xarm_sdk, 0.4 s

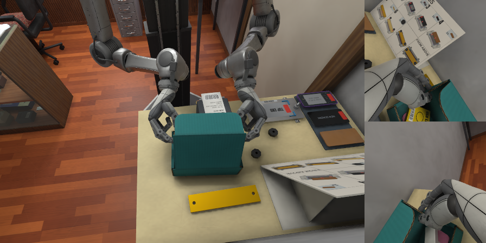R 547 -92 935, 85 33 -41, 22 -93 -29, 4, tips 17 41 134, 26 61 136, 7 63 136, -11 44 68. L 585 99 935, 60 -71 -37, -63 -70 33, 6, tips 17 -41 134, 26 -61 135, 7 -65 135, -11 -44 67. Base. Camera 810 -116 1423, -54 10 -84, 22 98 -2
right.set_servo_cartesian([546.7, -91.8, 935.2, -144.6, -60.0, -18.0])
right.set_gripper_position(35)
right.move_thumb(17.0, 41.2, 134.0)
right.move_index(25.7, 60.8, 135.6)
right.move_middle(6.6, 62.7, 135.5)
right.move_ring(-10.7, 43.7, 68.1)
left.set_servo_cartesian([585.3, 99.5, 935.1, 138.2, -59.9, -4.1])
left.set_gripper_position(52)
left.move_thumb(17.0, -40.7, 133.9)
left.move_index(25.5, -61.4, 134.8)
left.move_middle(6.9, -65.1, 135.1)
left.move_ring(-11.2, -43.9, 66.8)
base.move(0.0, 0.0, 0.0)

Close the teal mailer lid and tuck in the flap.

right.set_servo_cartesian([561.2, -97.3, 918.0, -146.8, -59.6, -11.0])
right.set_gripper_position(0)
right.move_thumb(18.1, 53.5, 129.9)
right.move_index(23.9, 53.3, 132.9)
right.move_middle(6.0, 54.4, 132.3)
right.move_ring(-10.7, 44.7, 63.1)
left.set_servo_cartesian([586.2, 95.1, 917.3, 139.8, -59.3, -3.1])
left.set_gripper_position(0)
left.move_thumb(18.1, -54.6, 129.0)
left.move_index(24.6, -57.3, 133.6)
left.move_middle(6.1, -56.6, 132.1)
left.move_ring(-11.2, -45.2, 61.8)
base.move(0.0, 0.1, 0.0)
